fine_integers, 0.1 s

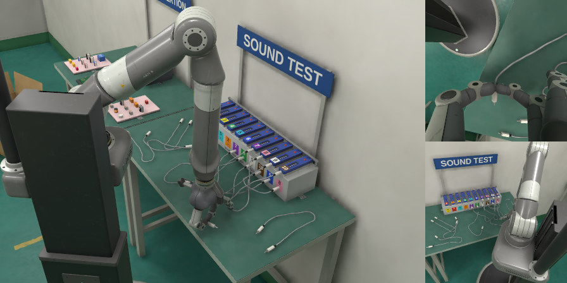R 108 -338 838, 4 -2 -100, 88 -48 4, 0, tips 0 -14 158, 30 109 170, 0 8 160, -30 107 170. Base. Camera -973 -443 1912, 82 7 -57, 9 -100 1
10775,-33808,83792,26702,15799,321,0,0,-1395,15759,3034,10856,16951,0,821,15997,-3034,10672,17009,0,0,0

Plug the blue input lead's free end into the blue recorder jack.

10775,-33815,84381,26725,15802,338,39,0,-1082,15595,3034,10456,17151,0,348,15673,-3034,9973,17409,23,0,-1
